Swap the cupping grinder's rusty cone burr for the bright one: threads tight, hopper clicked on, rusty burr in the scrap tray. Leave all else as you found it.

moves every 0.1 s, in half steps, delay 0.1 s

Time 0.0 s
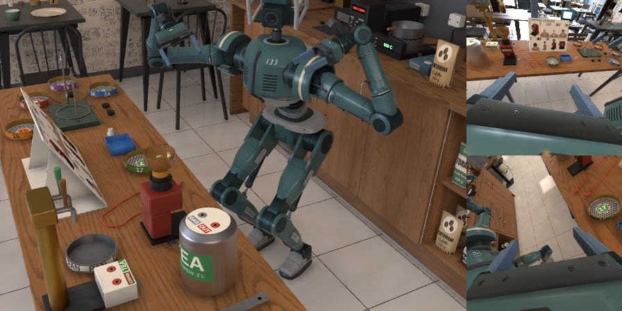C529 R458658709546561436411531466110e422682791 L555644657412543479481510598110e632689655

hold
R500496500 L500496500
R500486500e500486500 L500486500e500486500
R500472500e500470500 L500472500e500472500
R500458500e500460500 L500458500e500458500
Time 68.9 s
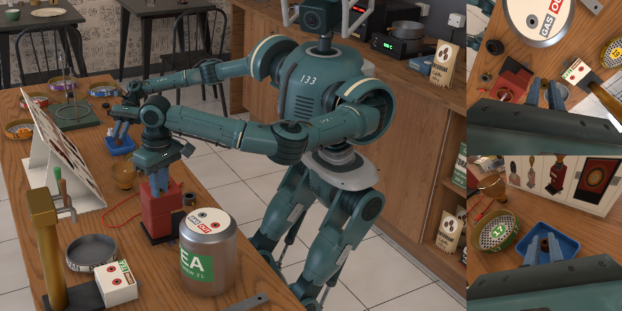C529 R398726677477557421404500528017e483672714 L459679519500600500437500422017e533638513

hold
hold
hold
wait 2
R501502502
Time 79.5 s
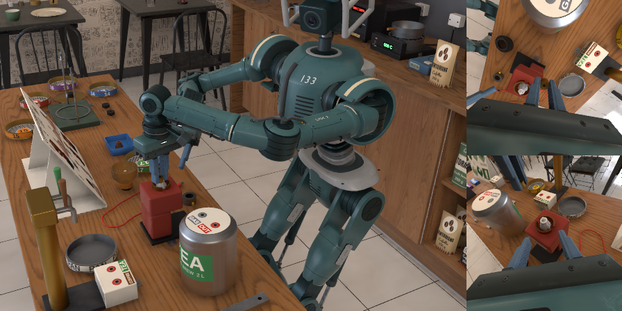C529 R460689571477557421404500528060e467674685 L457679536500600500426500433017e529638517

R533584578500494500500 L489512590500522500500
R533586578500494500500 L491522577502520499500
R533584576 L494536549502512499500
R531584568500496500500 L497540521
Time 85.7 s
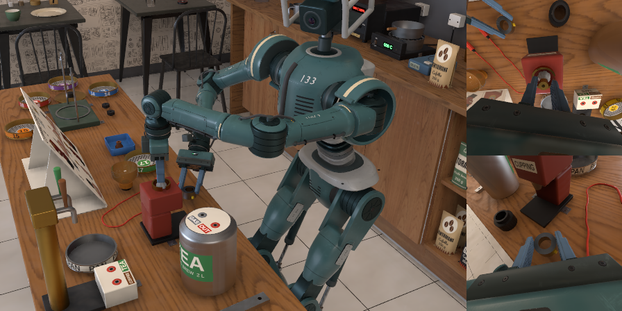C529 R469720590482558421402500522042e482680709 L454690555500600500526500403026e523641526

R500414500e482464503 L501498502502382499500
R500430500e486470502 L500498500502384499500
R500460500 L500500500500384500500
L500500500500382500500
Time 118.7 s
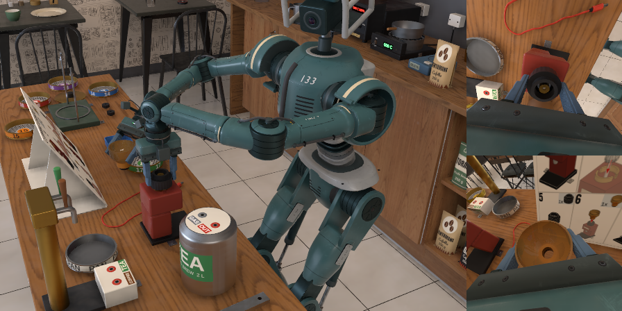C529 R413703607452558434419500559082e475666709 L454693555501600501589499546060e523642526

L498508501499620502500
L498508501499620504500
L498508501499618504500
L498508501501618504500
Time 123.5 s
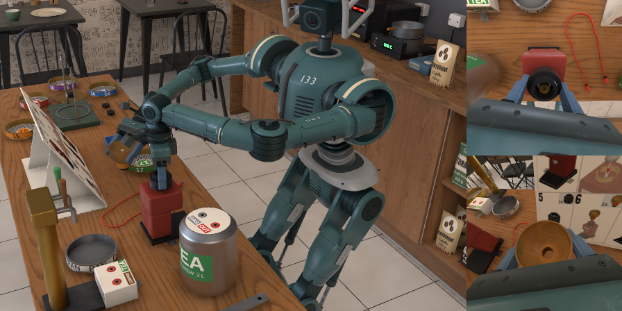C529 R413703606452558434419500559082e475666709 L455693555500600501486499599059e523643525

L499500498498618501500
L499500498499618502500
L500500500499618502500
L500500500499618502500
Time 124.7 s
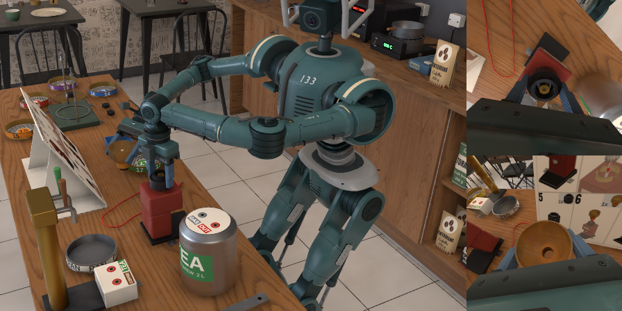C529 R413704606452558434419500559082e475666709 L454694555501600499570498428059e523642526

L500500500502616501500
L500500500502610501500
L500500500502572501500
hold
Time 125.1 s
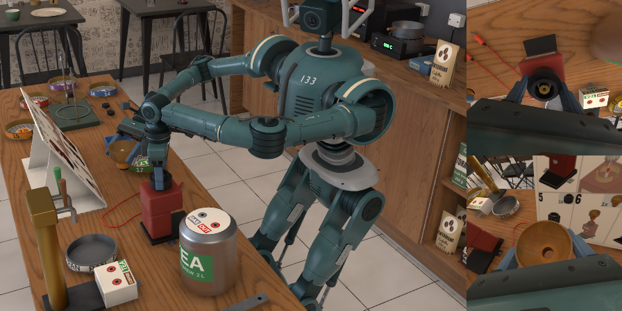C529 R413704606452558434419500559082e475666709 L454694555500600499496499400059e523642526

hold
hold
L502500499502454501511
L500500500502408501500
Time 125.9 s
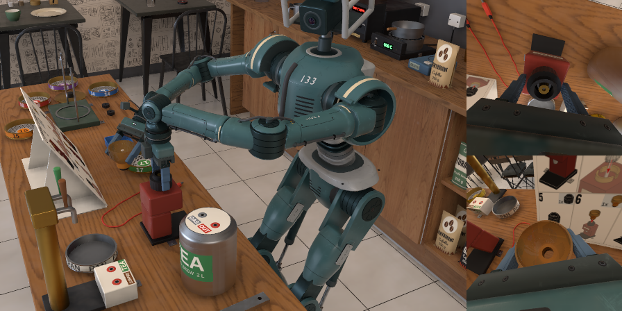C529 R413703606452558434419500559082e475666709 L454694555500600499553499415070e523642526

L501500502502384499500
L500500500500384500500
L500500500500382500500
L500500500500382500500
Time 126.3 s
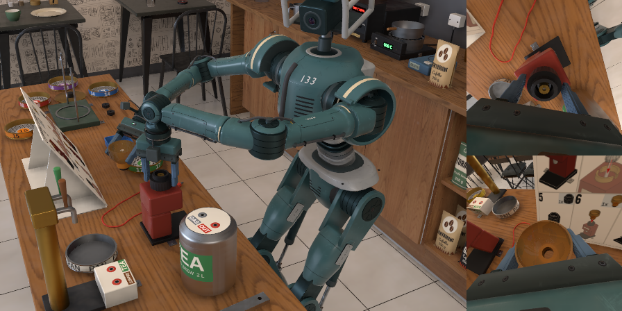C529 R413704606452558434419500559082e475666709 L454694555500600500598500483070e523642526

L500500500500382500500
L500502500500384500500
L500500500500384500500
L500500500502382499500
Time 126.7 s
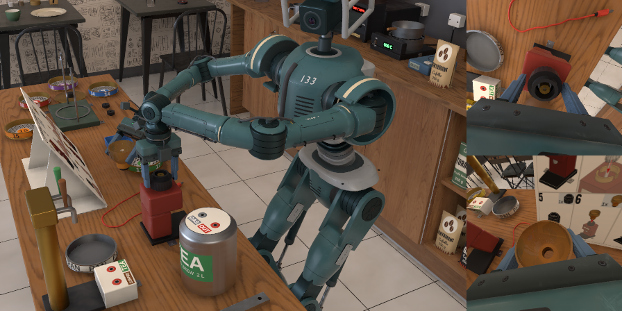C529 R413704606452558434419500559082e475666709 L454694555500600500579500562070e523642526

L500500500502382499500
L500500500500382500500
L500500500500384500500e498508501
L501500502500384500500
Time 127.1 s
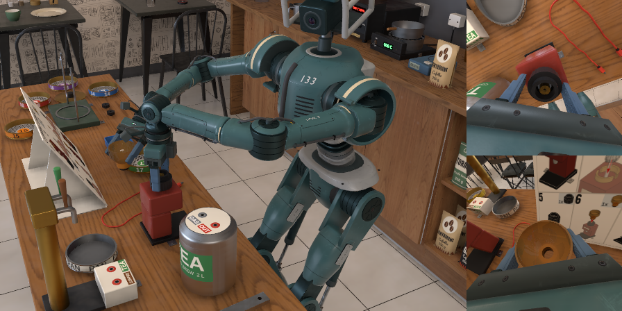C529 R413704606452558434419500559082e475666709 L454694555500600500507500600070e523642526

L501500502502382499500
L500498500500390500500
L499500498500428500500
hold
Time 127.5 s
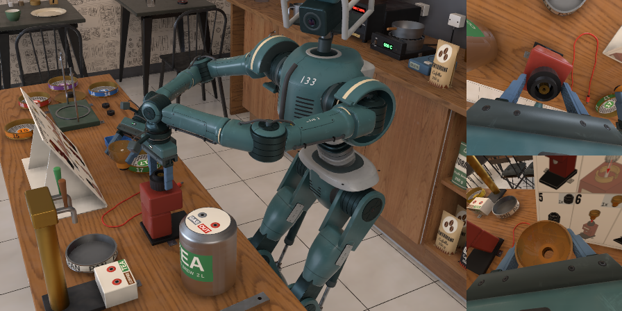C529 R413703606452558434419500559082e475667709 L454694555500600500432500573070e523643526

L500500500
L500500500500500500478
hold
L500500500
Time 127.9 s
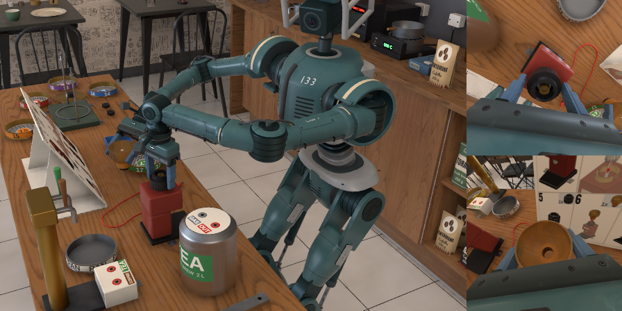C529 R413703606452558434419500559082e475667709 L454694555500600500423500564067e523644526

hold
L500500500500508500500
L502500499500548500500
L502500499500590500500
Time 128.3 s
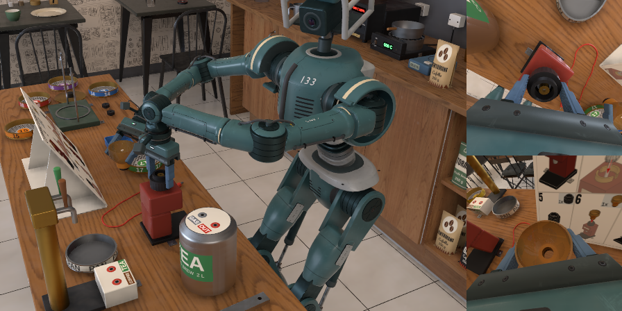C529 R413704606452558434419500559082e475667709 L454694555500600500423500564060e523644526

L502500499498612501500
L502500499498616501500
L502500499498618501500
L502500499498618501500
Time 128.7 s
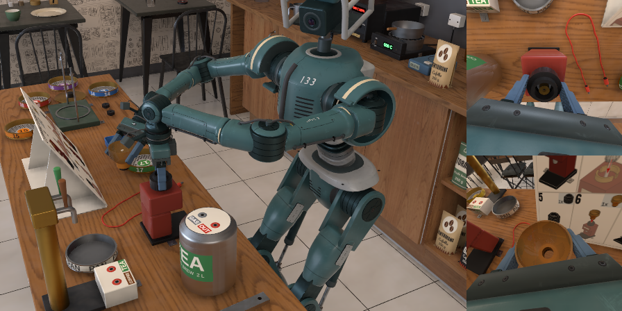C529 R413704606452558434419500559082e475667709 L454694555500600500485500599060e523643526

L502500499498618501500
L501500498498616501500
L501500498498616501500
L501500498499618502500
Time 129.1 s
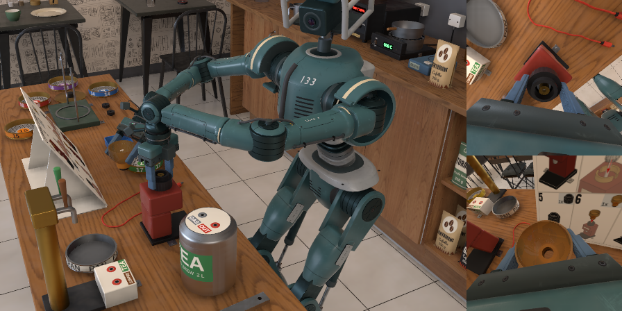C529 R413704606452558434419500559082e475667709 L454694555501600501563499577060e523643526

L501500498499618502500
L501500498499618502500
L499500498499618502500
L499500498499618504500
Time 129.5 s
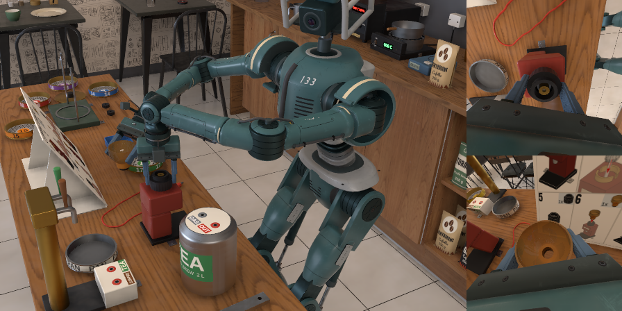C529 R413704606452558434419500559082e475667709 L454694556501600501600499505060e523643526

L499500498499616504500
L499500498499616504500
L499500498501618504500
L499500498501610504500
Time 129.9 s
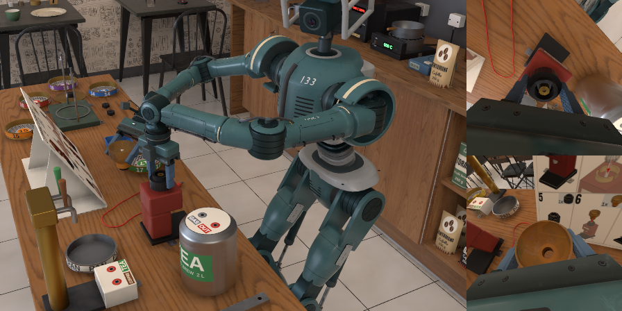C529 R413704606452558434419500559082e475667709 L455694555501600499571499429060e523642526

L499500498503570503500
L498500499502528501500
hold
R500500500
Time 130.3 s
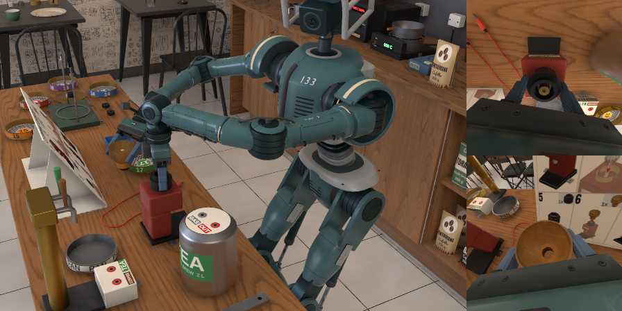C529 R413703606452558434419500559082e475667709 L455694555501600499525499403060e523642526

L498500499502504501500
L499500498502530501500
L498500499502554501500
L498500499502542501500
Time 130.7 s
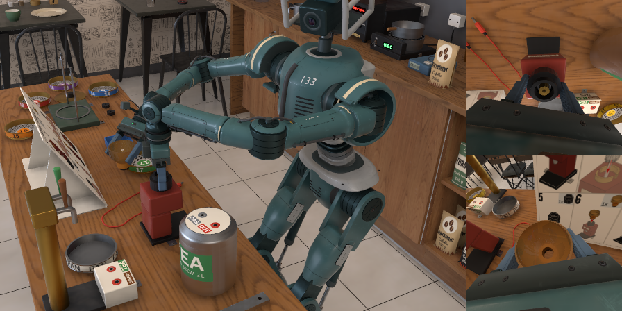C529 R413703607452558434419500559082e475667709 L455694555500600499517499401060e523642526

L498500499502518501500
hold
hold
L498500499502464501510
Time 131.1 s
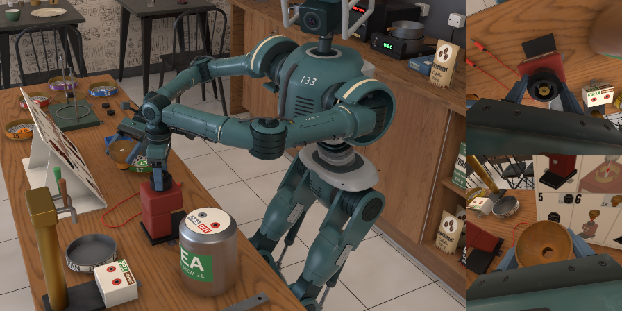C529 R413703607452558434419500559082e475667709 L455694555500600499497499400060e523642526

L498500499502432501500
L498500499502416501500
L501500502502420499500
L501500502502448499500
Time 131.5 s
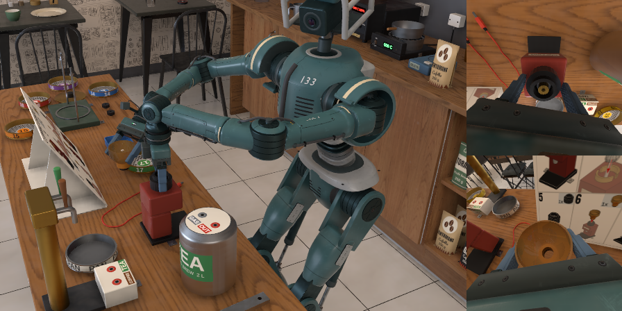C529 R413704606452558434419500559082e475667709 L454694555500600499534499406070e523642526

L501500502
hold
L501500502500500500479
L500500500
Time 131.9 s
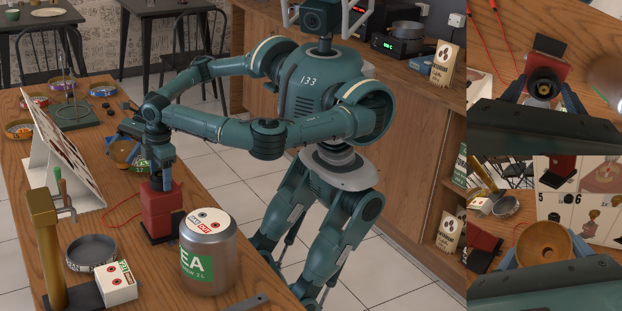C529 R413704606452558434419500559082e475667709 L454694555500600500554500416070e523642526

hold
hold
L500500500500506500500
L500500500500532500500
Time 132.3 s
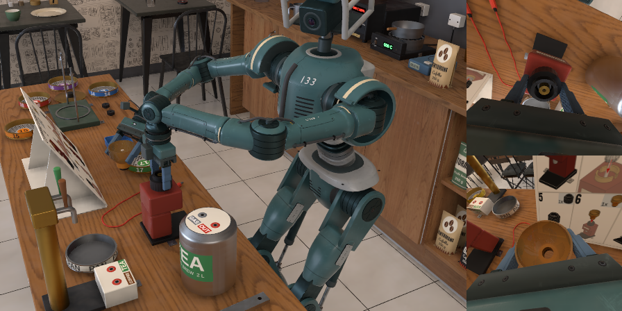C529 R413704607452558434419500559082e475667709 L454694555500600500555500416060e523642526

L500500500500554500500
L500500500500544500500
hold
hold
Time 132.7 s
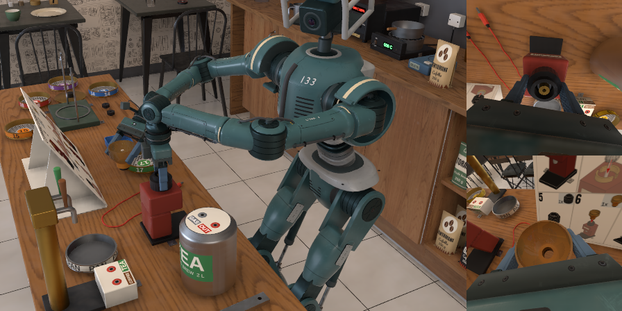C529 R413704606452558434419500559082e475667709 L454694555500600500531500405060e523642526

hold
L500500500500462500510
L500500500500422500500
L500500500500404500500
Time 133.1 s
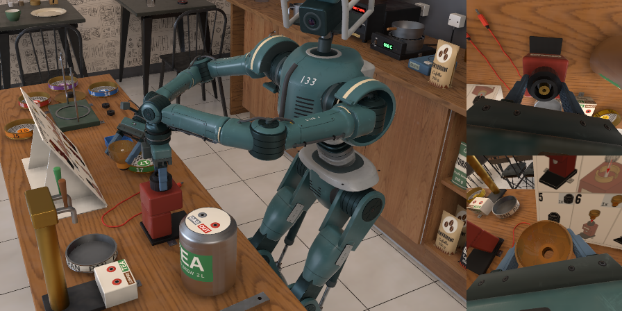C529 R413704606452558434419500559082e475667709 L454694555500600500538500407061e523642526

L500500500500402500500
L500500500500402500500
L500500500500402500500
L500500500502404499500
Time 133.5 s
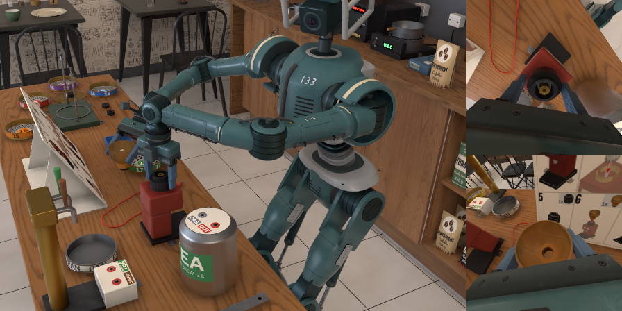C529 R413704606452558434419500559082e475667709 L454694555500600500584500445070e523642526

L500500500502410499500
L500500500500440500500
hold
L500500500
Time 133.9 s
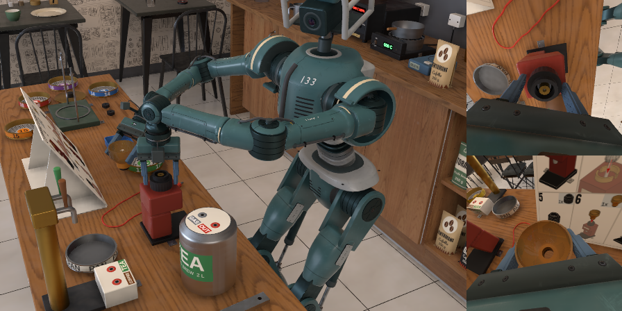C529 R413704606452558434419500559082e475667709 L454694555500600500599500510070e523643526

L502500499500500500479
hold
L500500500
hold
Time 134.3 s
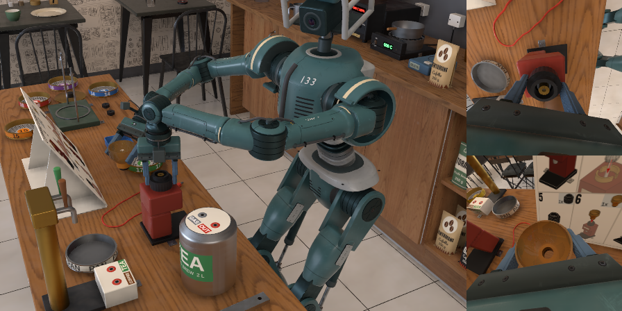C529 R413704606452558434419500559082e475667709 L454694555500600500599500512060e523642526

L500500500500508500500
L500500500500540500500
L500500500500574500500
L500500500500594500500
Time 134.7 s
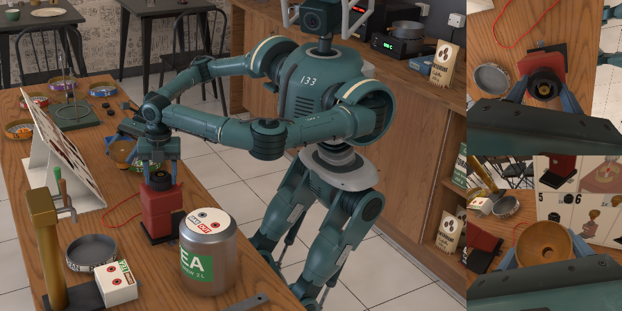C529 R413704606452558434419500559082e475667709 L454694555500600500600500508060e523642526

L500500500500598500500
L500500500500600500500
L501500502498604501500
L502500501499606502500
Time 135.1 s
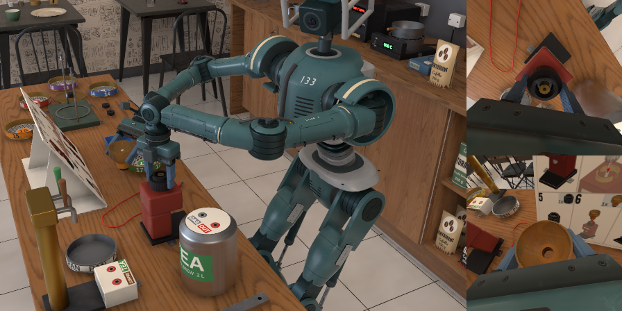C529 R413704606452558434419500559082e475667709 L454694555501600500581499441061e523642526

L502500501501598502500
L502500501500568500500
L500500500500530500500
hold
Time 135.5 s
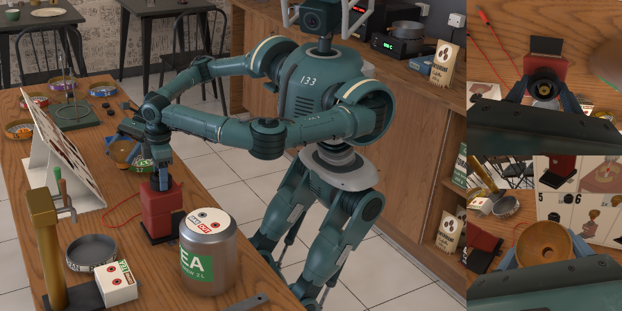C529 R413704607452558434419500559082e475667709 L454694555500600500533499406060e523642526

hold
L502500499500508500523
hold
hold
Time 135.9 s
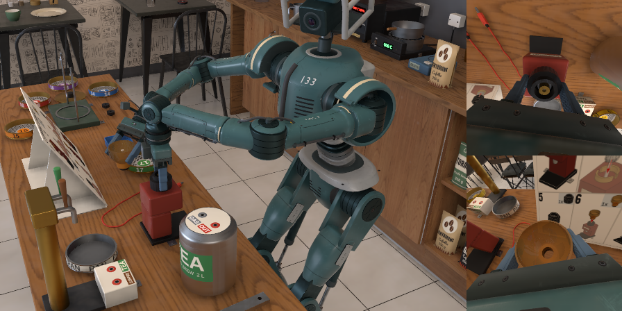C529 R413704606452558434419500559082e475667709 L454694555500600500532500405060e523642526

hold
R503496497 L500494500
R516478475500496500500 L500462500
R534458450500492500500 L500428494
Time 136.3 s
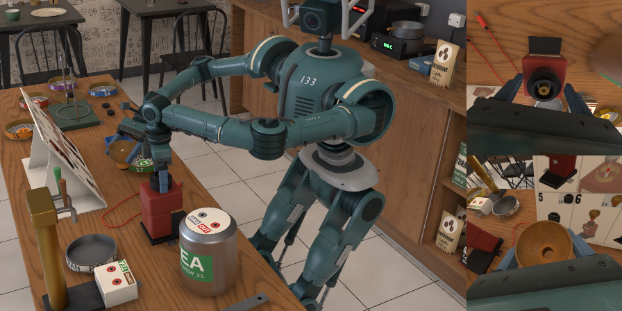C529 R413703606452558434419500559082e475667709 L455694555500600500529500404082e523642526

R547442434500490500500 L500418469500494500500
R551438428500490500500 L499432436500488500500
R552436424500490500500e473496451 L496454408500482500500
R554438422500488500500e471494444 L497474395502478499500
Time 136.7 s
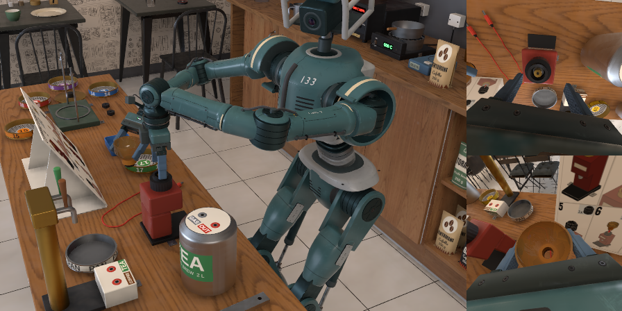C529 R420694596455558432416500555082e471667703 L454681551500600500532500405082e524635524

R554440422500488500500e471496439 L497482389500478500500
R554446422500488500500e472496433 L497484389500478500500
R555446419500490500500e472492427 L496484400500480500500
R555448419500490500500 L496488416500482500500
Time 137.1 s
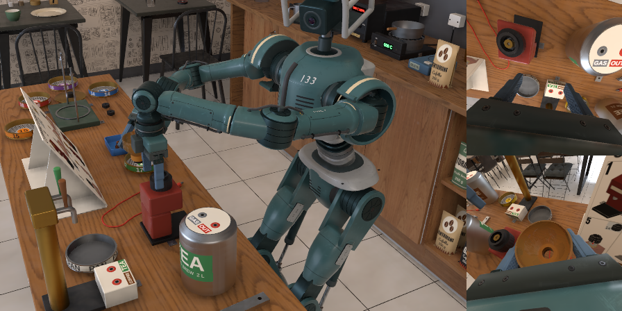C529 R433680578461558428412500547082e465666690 L454675527500600500547500412082e528632520

R557452419500488500500 L497494451
R557458419500488500500 L499498482
R555472419500490500500 L499500498498500501500
R551490426498492501500
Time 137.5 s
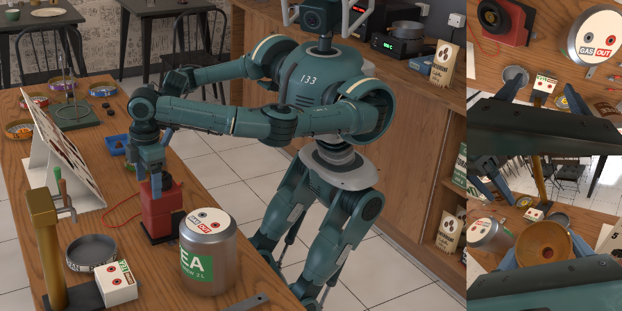C529 R445670561467558425408500540082e461664673 L454673515500600501554500416082e527631521

R533516452498494501500
R513534480 L501498502
R501528498
hold
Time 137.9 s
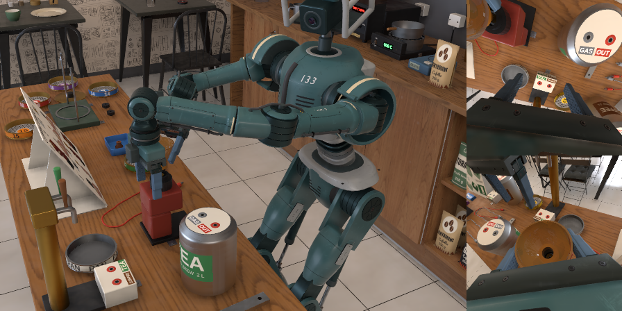C529 R452672550470557424407500536082e461666663 L454673515500600500554500416082e527631521

hold
R500500500
hold
R500504500
R500510500
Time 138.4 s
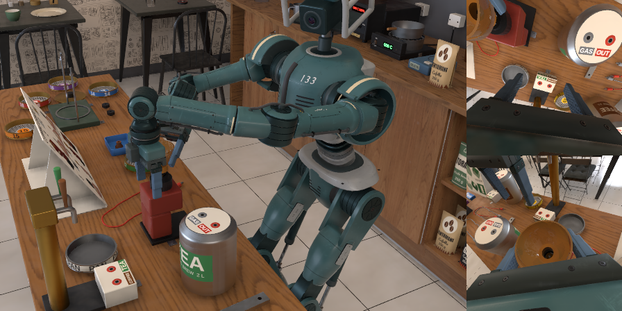C529 R452674550470557424407500536082e461667664 L454673515500600500554500416082e528631520

R501514502
R501512502
R500508500
hold
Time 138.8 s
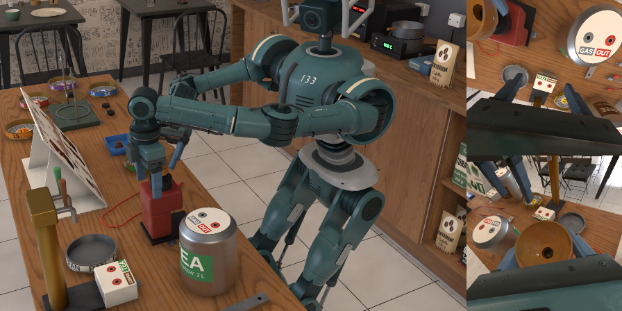C529 R452676550470557423407500536082e462668664 L454673515500600500554500416082e528631520

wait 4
R500498500
hold
hold
hold
R502510499
R502520499
R500526500
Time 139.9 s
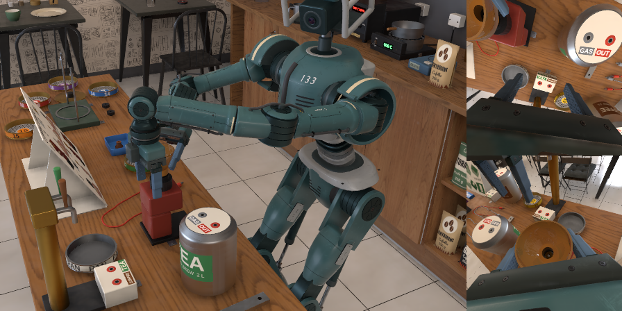C529 R452677550470557424407500536082e462669664 L454673515500600500554500416082e528631520

R498536501
R498546499
R498554499e504514507
R498556499
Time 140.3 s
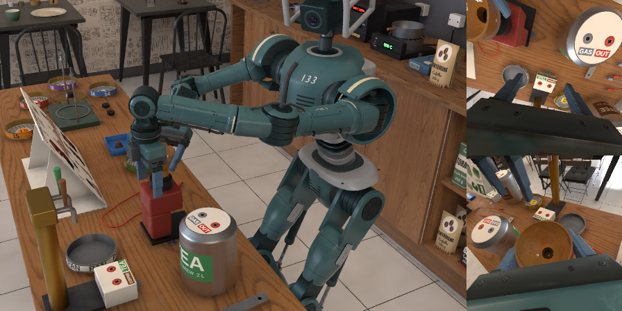C529 R452677550470555422407500536082e462670665 L454672516500600500554500416082e528631520

hold
hold
hold
R500518500
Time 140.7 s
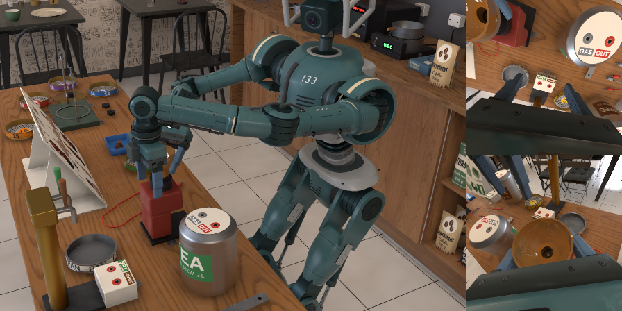C529 R452679550469554422407499536082e462670665 L454673516500600500554500416082e528631520

R501496502
R501490502
R500488500
hold
